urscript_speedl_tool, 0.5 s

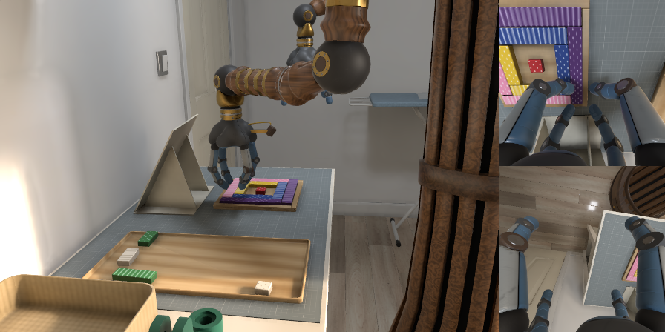R 195 243 1654, 0 100 0, -74 0 -67, 195, tips 0 -110 179, 109 0 179, 0 109 179, -109 0 179. L -57 407 1213, 1 100 -1, 55 -2 -83, 46, tips 0 33 179, 32 0 179, 0 -33 179, -33 0 179. Base. Camera 490, -1 29 96, 100 4 0

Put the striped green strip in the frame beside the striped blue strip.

speedl(in_tool([0.000, 0.001, 0.000, 0.00, 0.00, 0.00]), a=5) # right
rq_move(0) # right
set_thumb([0.000, 0.000, 0.000]) # right
set_index([0.000, 0.000, 0.000]) # right
set_middle([0.000, 0.000, 0.000]) # right
set_ring([0.000, 0.000, 0.000]) # right
speedl(in_tool([-0.200, 0.110, 0.001, 0.00, 0.00, 0.02]), a=5) # left
rq_move(194) # left
set_thumb([0.000, 0.000, 0.000]) # left
set_index([0.000, 0.000, 0.000]) # left
set_middle([0.000, 0.000, 0.000]) # left
set_ring([0.000, 0.000, 0.000]) # left
set_base([0.000, 0.000, 0.000])
